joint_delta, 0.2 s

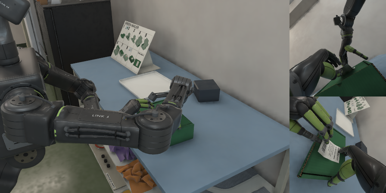R joints 82 31 -88 80 95 -53 -32, 562 -70 849, 11 -7 -99, 28 96 -4, 96, tips 15 -12 123, 21 105 124, 2 111 124, -13 107 121, -28 104 102. L joints 48 16 -97 108 -56 -95 93, 476 -23 875, 91 -2 -42, -42 1 -91, 12, tips 15 -34 124, 21 -61 125, 4 -61 125, -13 -62 122, -27 -63 109. Torso joints 343. Base. Camera 103 -822 1437, 35 81 -48, 91 -41 -3

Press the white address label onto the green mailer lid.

R501490485486490484508494t500500500i500500500m502480503l500500500 L500500501499501501500501t500501500i500501500m500500500r500500500 B500500500
